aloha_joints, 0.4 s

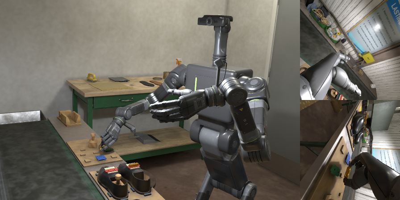R joints -26 50 9 116 56 -31 -67, 400 -384 47, 65 -33 -69, 47 88 2, 24, tips 15 20 124, 16 73 126, 6 44 64, -10 41 57, -21 41 52. L joints 52 28 -1 94 66 -77 80, 588 210 446, 24 -96 -12, -92 -26 29, 96, tips 15 12 123, 21 -106 124, 4 -106 125, -13 -107 122, -28 -104 102. Torso joints 378. Base. Camera 1312 908 688, -67 -70 -24, -73 68 4
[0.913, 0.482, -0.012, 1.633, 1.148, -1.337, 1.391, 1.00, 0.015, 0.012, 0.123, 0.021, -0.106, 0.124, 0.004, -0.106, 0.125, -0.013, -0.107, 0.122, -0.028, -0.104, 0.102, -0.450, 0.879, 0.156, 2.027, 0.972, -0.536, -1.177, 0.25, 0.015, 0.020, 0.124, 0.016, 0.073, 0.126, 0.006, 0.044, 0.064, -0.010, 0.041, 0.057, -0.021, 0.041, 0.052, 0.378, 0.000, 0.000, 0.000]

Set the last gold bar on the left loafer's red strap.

[0.916, 0.483, -0.013, 1.632, 1.148, -1.339, 1.392, 1.00, 0.015, 0.012, 0.123, 0.021, -0.106, 0.124, 0.004, -0.106, 0.125, -0.013, -0.107, 0.122, -0.028, -0.104, 0.102, -0.105, 0.703, 0.063, 2.110, 0.725, -1.035, -0.670, 0.10, 0.016, 0.034, 0.121, 0.017, 0.058, 0.123, 0.006, 0.045, 0.062, -0.010, 0.042, 0.057, -0.021, 0.042, 0.050, 0.377, 0.000, 0.000, 0.000]
